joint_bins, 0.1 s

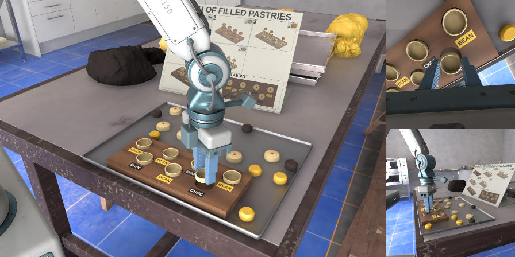R joints 1 30 -19 121 19 32 -21, 464 -126 56, 0 0 -100, -23 -97 0, 36. Torso joints 457. Base. Camera 107 -513 477, 55 65 -52, 76 -65 0

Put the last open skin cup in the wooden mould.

130 131 130 128 129 125 126 83 128 128 128 128
